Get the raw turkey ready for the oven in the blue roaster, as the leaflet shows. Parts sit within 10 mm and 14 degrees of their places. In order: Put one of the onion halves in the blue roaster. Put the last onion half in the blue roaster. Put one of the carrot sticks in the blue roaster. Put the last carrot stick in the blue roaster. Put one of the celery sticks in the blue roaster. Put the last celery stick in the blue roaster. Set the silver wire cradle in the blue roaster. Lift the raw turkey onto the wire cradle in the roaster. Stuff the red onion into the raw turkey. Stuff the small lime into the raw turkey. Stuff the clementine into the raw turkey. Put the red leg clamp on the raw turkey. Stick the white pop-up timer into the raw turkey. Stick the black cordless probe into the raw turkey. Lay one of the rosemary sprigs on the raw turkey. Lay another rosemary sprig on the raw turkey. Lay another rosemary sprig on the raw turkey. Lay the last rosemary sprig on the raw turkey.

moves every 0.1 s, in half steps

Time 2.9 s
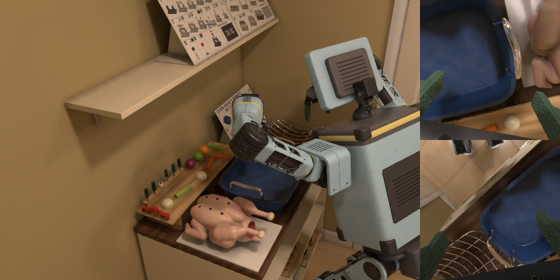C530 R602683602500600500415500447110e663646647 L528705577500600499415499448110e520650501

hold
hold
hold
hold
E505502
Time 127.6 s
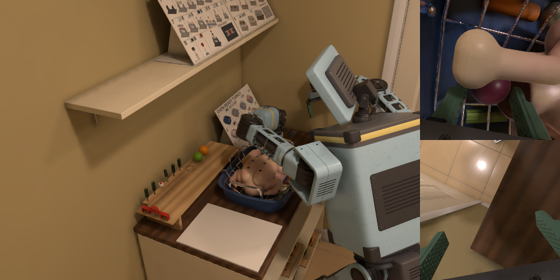C530 R631723689519596479403515484110e680678650 L560756640486595473453470417048e528685591

L499488498493500504496
L498488496493500504500
L498488496493502504490
L497492495491500504490
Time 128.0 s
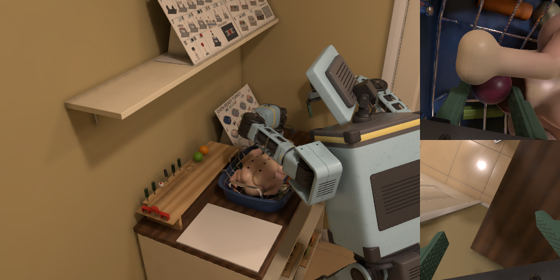C530 R631723689519596479403515484110e680678650 L560754639484594469454465419047e530684592

L497494495489500505490
L497494495491500504500
L495492494494500505500
L494492492492500506500
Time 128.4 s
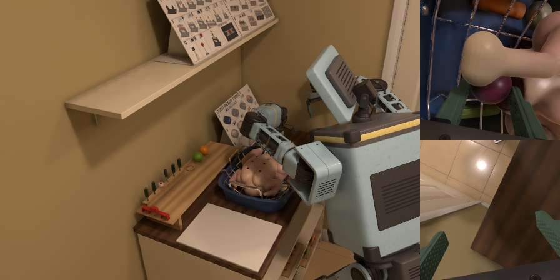C530 R631724689519596479403515484110e680678650 L560753639481591464455459421047e532684594

L499498498500500500500
L502500499502500499500
hold
hold
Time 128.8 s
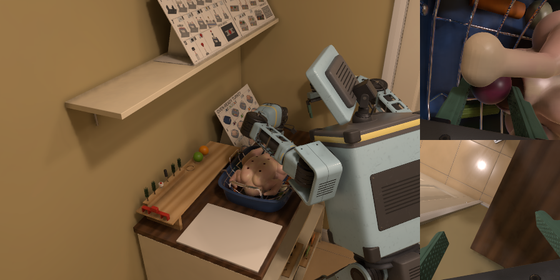C530 R631723689519596479403515484110e680678650 L560753639481591464455459421047e533684594

hold
hold
L497500499500500500508
L500502500504500498500
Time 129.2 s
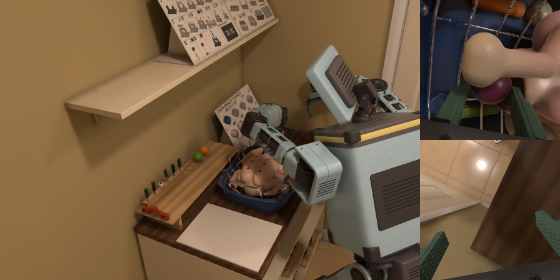C530 R631723689519596479403515484110e680678650 L560753639481591464455459421048e533684594

L500502500505500497500
L498504501507498496500
L498506501508498494500
L500508500508500494500
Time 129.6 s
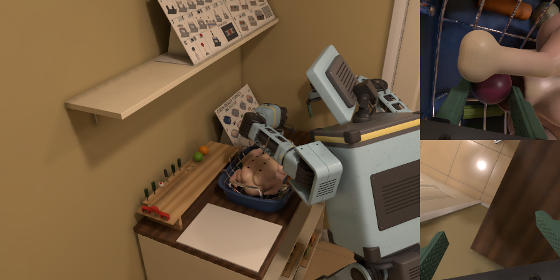C530 R631723689519596479403515484110e680678650 L560754640484594469454465418048e531684593

L500508500509500496500
L500508500509500496500
L497508499507500496500
L497506499507500496500
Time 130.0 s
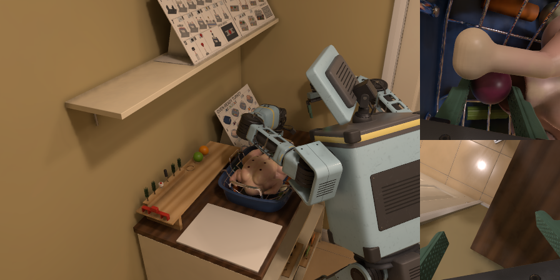C530 R631723689519596479403515484110e680678650 L560755640487596474453471417048e528684591

L499504498
hold
hold
hold
L500504500503500496500
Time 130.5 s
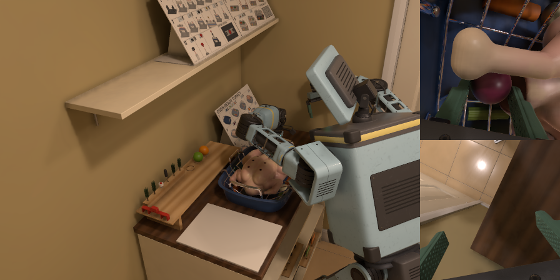C530 R631723689519596479403515484110e680678650 L560755640487596475453472416048e527684590

L501506502504500496500
L502506504506500495500
L504506503505498497500
L502512499504498498500
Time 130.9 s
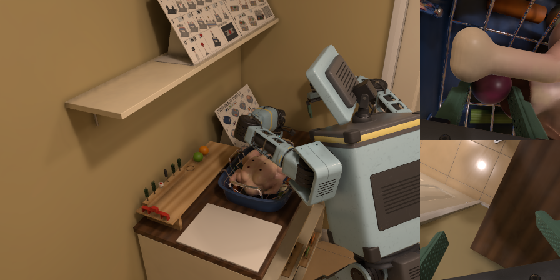C530 R631723689519596479403515484110e680678650 L561757641490597479453477415048e526685589

L499516498
hold
L499506498
L499506498
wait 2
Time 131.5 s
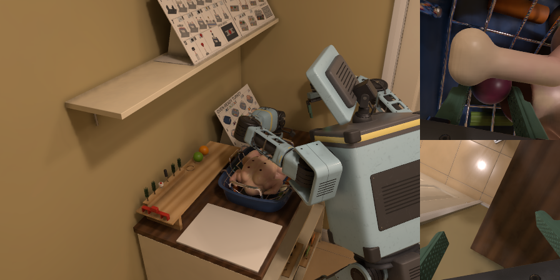C530 R631723689519596479403515484110e680678650 L561758641490597479453477415048e525686589

L500500500498502501500
L500498500495502503500
L499496498
L498496496
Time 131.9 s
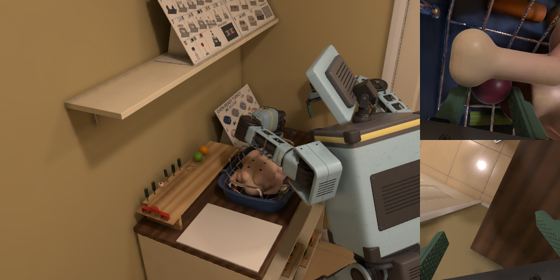C530 R631723689519596479403515484110e680678650 L561758640489597477452475416048e526686590

L498498496
L499502498
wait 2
L500502500498500501510
L499498498498500501503
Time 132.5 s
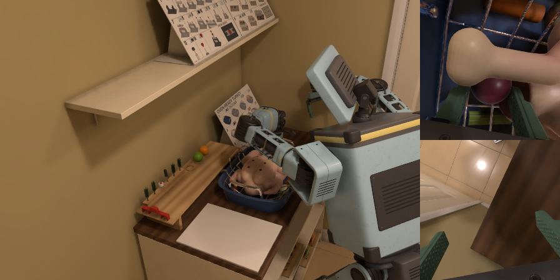C530 R631723689519596479403515484110e680678650 L561758640489597477452474416048e526686590

L499496498496500502500
L497494499
L500492500496500502500
L499488498493500504500
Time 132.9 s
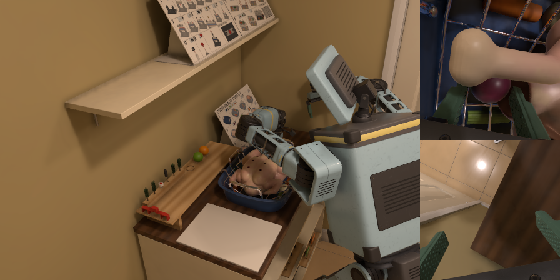C530 R631723689519596479403515484110e680678650 L560757640488596474453472417050e527686590

L498486496493500504497
L498486496494500505500
L497488495492500506496
L497490495491500504500
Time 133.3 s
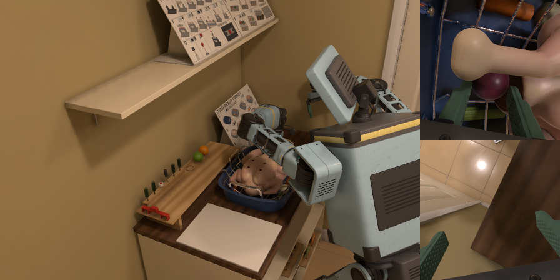C530 R631723689519596479403515484110e680678650 L560755640485594470454466418043e529685592

L496490496491500504495
L495492494493500504500
L496494493491500504496
L497494495491500504500
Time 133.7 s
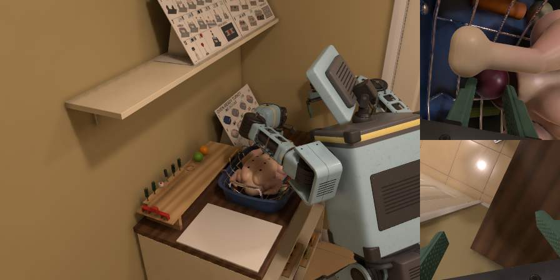C530 R631723689519596479403515484110e680678650 L560753639482592464455460420033e531685593

L497494495492500506495
L496496493494500505500
L496496493495500503495
L496498491
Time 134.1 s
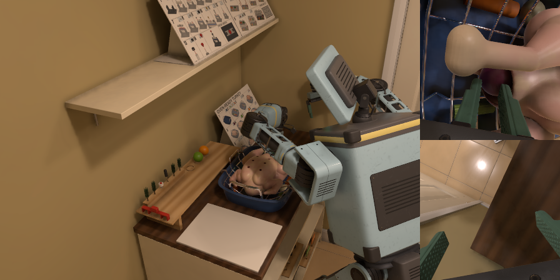C530 R631723689519596479403515484110e680678650 L559752638480590460456456422022e533685594

L496500491498500501495
L495500489
L496502491498500501495
L495502489
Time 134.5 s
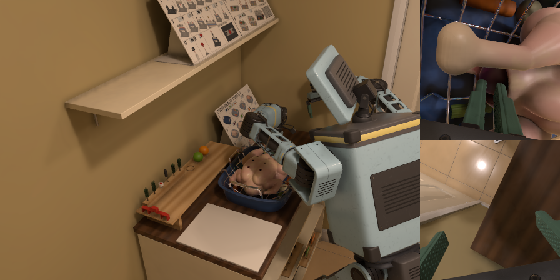C530 R631723689519596479403515484110e680678650 L558752637480589460456455422011e532684594

L496500493500500500497
hold
L500494500500500500495
L501492502
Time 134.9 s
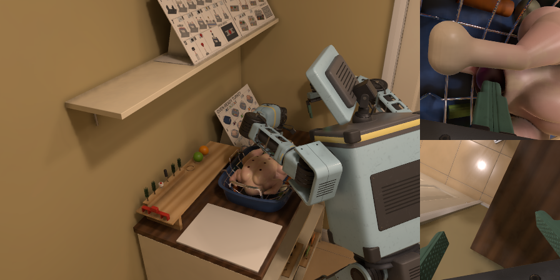C530 R631723689519596479403515484110e680678650 L558752636480589460456455422000e531684593

L502492504
hold
hold
hold
L502500504504500498500
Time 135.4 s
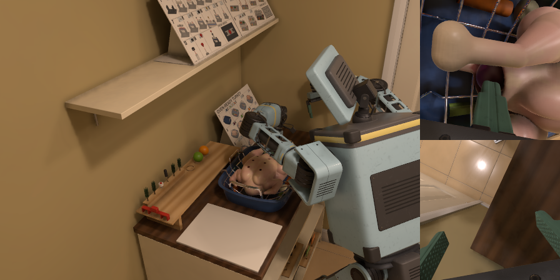C530 R631723689519596479403515484110e680678650 L558751636479589460456455422000e532684593

L504500507509500496500
L506498513514500493500
L508496516519500488500
L511498517521500489500
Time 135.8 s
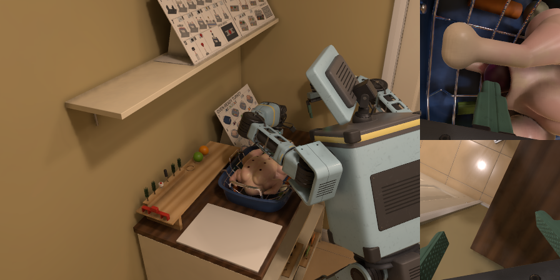C530 R631723689519596479403515484110e680678650 L559750639484594469454465419000e529683591

L510504515521498489500e478492482
L510508515522500491500
L507510514522500491500
L507510514522500491500
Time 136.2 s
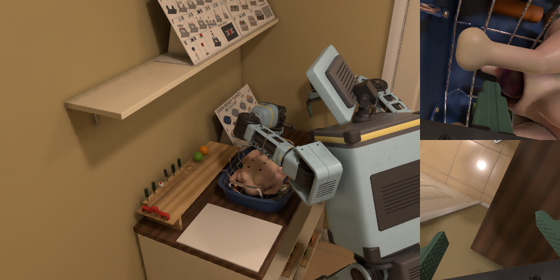C530 R631723689519596479403515484110e680678650 L561752642491598484452482414000e524682588

L507512514522500491500
L507524510518500496500
L504538504513500500500
L499536498505500506500
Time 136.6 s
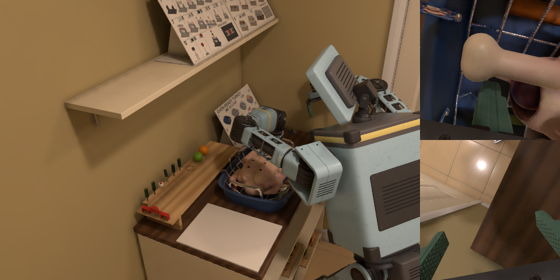C530 R631723689519596479403515484110e680678650 L563756644495600497451494413000e521684585

L496524491496500509500
L494510487489500510500
L491504487487498509500
L493500486487498509500
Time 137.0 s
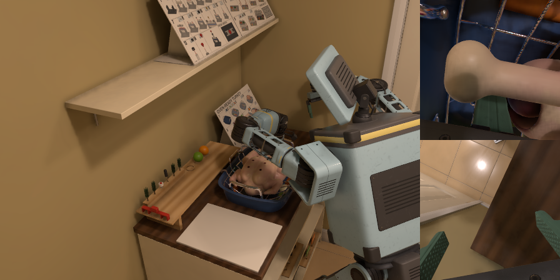C530 R631723689519596479403515484110e680678650 L561760642488599492452487413000e523685587

L492500484487500509500
L493500486486500507500
L491500487486498507500
L491500487488498508500
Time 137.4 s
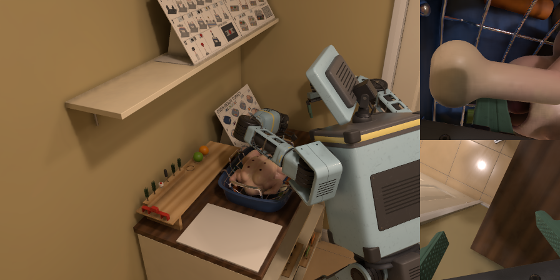C530 R631723689519596479403515484110e680678650 L560760639482597482454475415000e525685589

L493498486488500508500
L493496486487500506500
L493496486487500506500
L492498488489498505500
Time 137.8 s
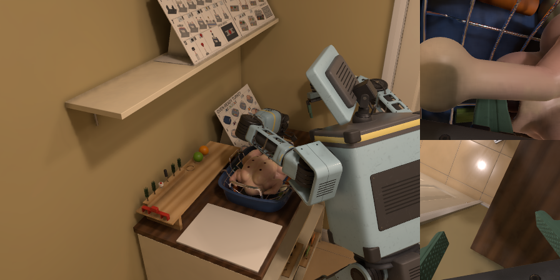C530 R631723689519596479403515484110e680678650 L558760636477594473456466417000e527685590

L495500489491498504500
L496500493
hold
hold
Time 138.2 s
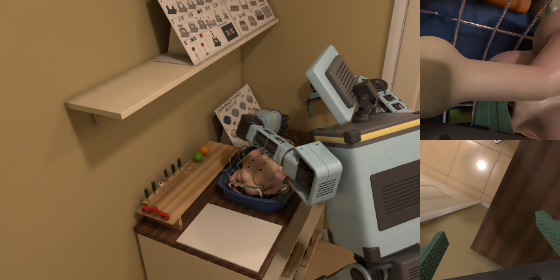C530 R631723689519596479403515484110e680678650 L557760634476592469457461418000e528685591

hold
L504490507
L507476514500500496500
L512454523498500492500e513478504
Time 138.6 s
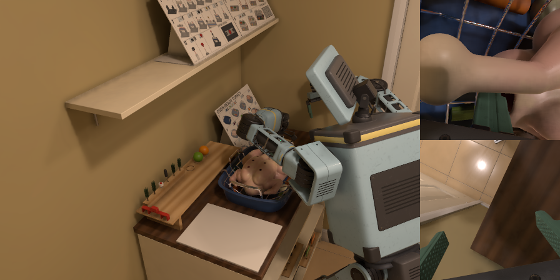C530 R631723689519596479403515484110e680678650 L558757636477592469457462418000e529684591

L514436529498500487500
L520422539499500489500
L513420545501498493510
L472440534508490498509
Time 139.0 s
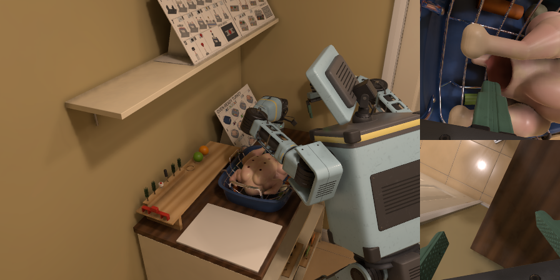C530 R631723689519596479403515484110e680678650 L561742643484594469455465418005e534679593

L426468517514480502509
L396488503518476504500
L391494497521476505510e439484450
L393496496521476505500
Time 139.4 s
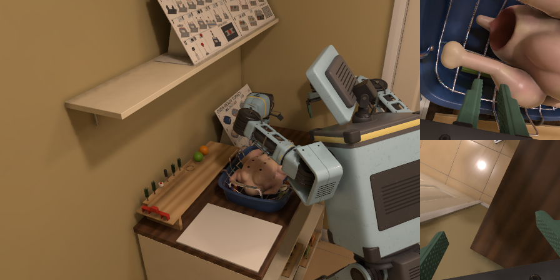C530 R631723689519596479403515484110e679678650 L542737645486597478470475408021e523676585

L394496495521474505507
L394498495519474506500
L392498494519476506507
L392498494521476505500
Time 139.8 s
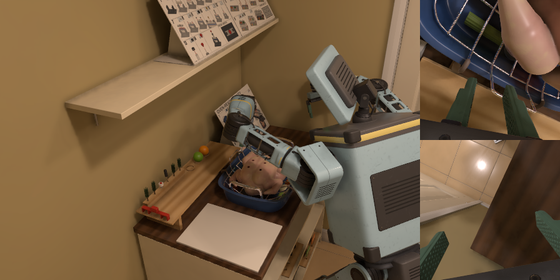C530 R631723689519596479403515484110e680678650 L519736644485598490488488401035e513676574

L392496494520476504506
L393496496520476504500
L393496496519476506507e475502463
L392496494519476506500
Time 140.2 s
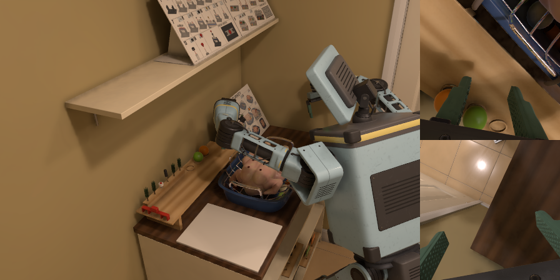C530 R631723689519596479403515484110e680678650 L496736643483598501506502400048e506677565

L394494495521476505507
L403496495518478504500
L417496495515480504500
L438498497511486504500
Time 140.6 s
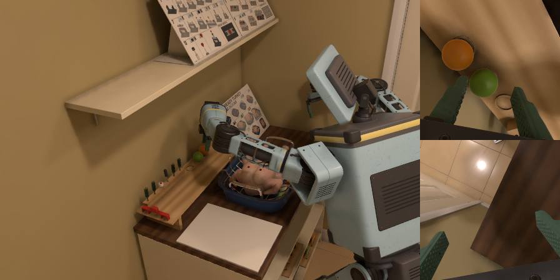C530 R631723689519596479403515484110e680678650 L478735642479597510521514403055e502679560

L462498499508492503500
L482498500504496503500
L493498499501498502500
hold
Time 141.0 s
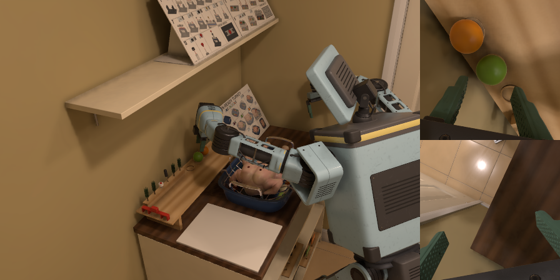C530 R631723689519596479403515484110e680678650 L470734642477596513526519405055e502680559

L500500500
L500502500
L498512501
L494524501
L490538503
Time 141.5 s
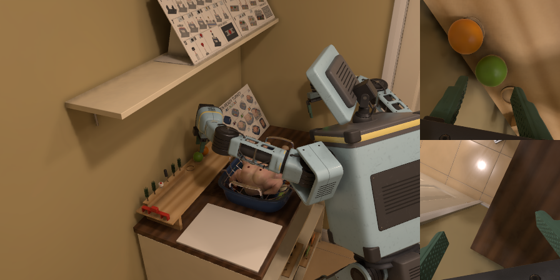C530 R631723689519596479403515484110e680678650 L470737642477596513526519405055e502681560

L488548504
L488548504498500501500
L488540504
L493530504
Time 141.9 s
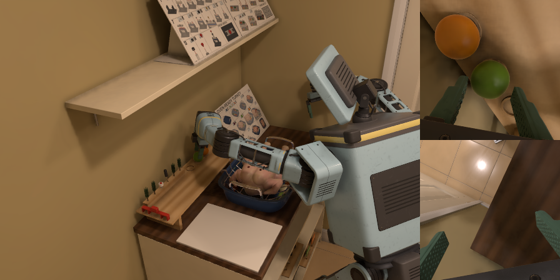C530 R631723689519596479403515484110e679678650 L467747642477596512526518405055e502686562

L496522504
L498512501
hold
hold
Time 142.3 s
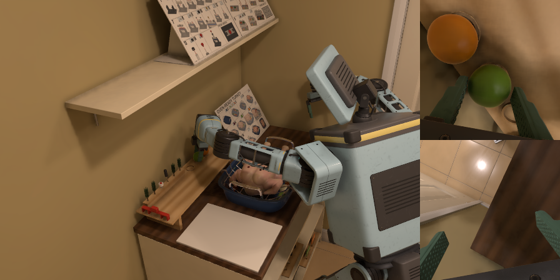C530 R631723689519596479403515484110e680678650 L467750643477596513526519405055e502688563

hold
L500500500501500502497
hold
L500500500500500500497
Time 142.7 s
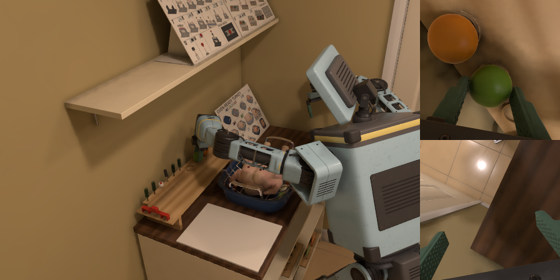C530 R631723689519596479403515484110e680678650 L467750643476596513526519405051e502687562

hold
L503494501
L504484498
L507470496500500500497
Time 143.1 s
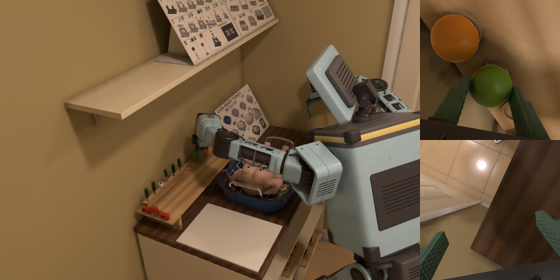C530 R631723689519596479403515484110e679678650 L467747642476596513526519405050e502687562

L511458495e499474489
L511456495e500470491
L509464496e499482489
L505480497e499494494
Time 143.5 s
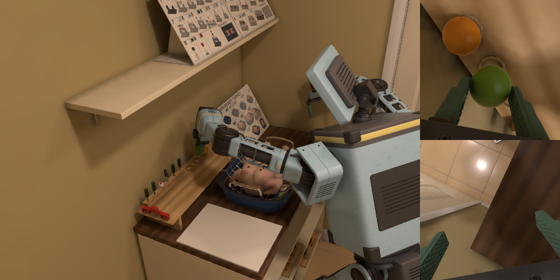C530 R631723689519596479403515484110e680679650 L469740642476596513526519405049e502682560

L502490499e500496500
hold
hold
hold
L507488501
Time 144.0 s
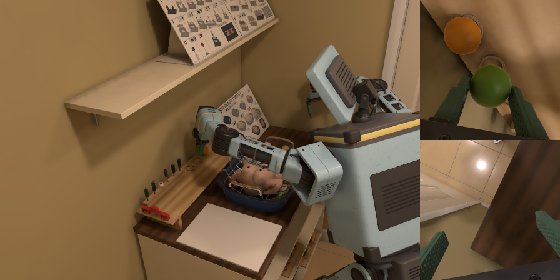C530 R631723689519596479403515484110e680678650 L469739641476596513526519405049e502681560

L516476501497502499500
L527456500495506498500
L541442502492510497500
L562436503489514496500
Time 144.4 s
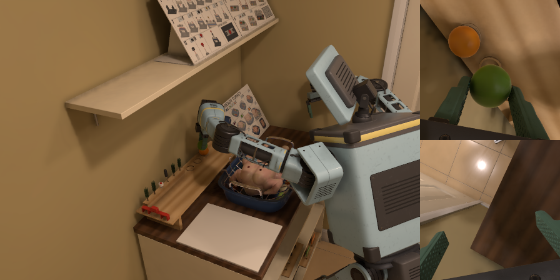C530 R631723689519596479403515484110e680678650 L475730641478597510522515404049e503677560

L578438504487518496500
L591454503484522495500
L600474503482524496500
L606488503479526495500e526478529
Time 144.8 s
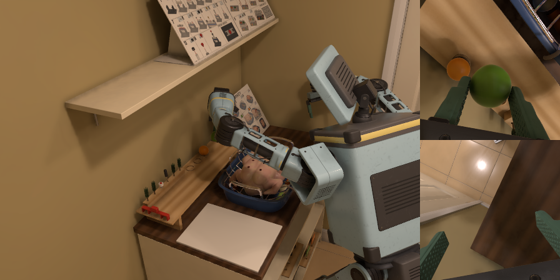C530 R631723689519596479403515484110e680678650 L494720642482598502508504400049e507672564

L606496503479526495500e528482533
L606500503479526495500e530488538
L606500503479526495500e534490541
L606500503479524495500e538494544
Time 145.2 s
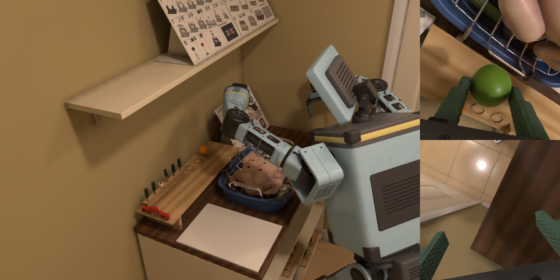C530 R631723689519596479403515484110e680678650 L516720643484598490488488401049e513669571

L606500503479524495500e542494544
L606504503479526495500e546498546
L605502503481526494500e548500547
L604514502481524494500e552506550
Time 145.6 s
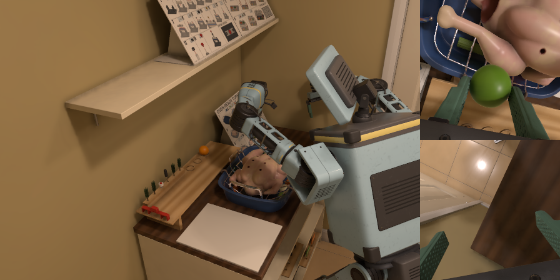C530 R631723689519596479403515484110e680678650 L539720643485597479469475408049e523668581

L599526502482520496500e551510544
L586530502485518496500
L571530503489514496500
L550530502492510497500
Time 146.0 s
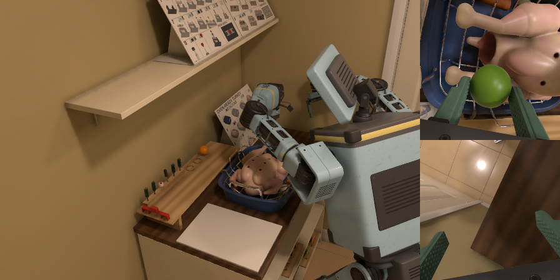C530 R631723689519596479403515484110e679678650 L558726644484594470457466417049e533671590

L532520502495506498500
L515510499
hold
L500498500
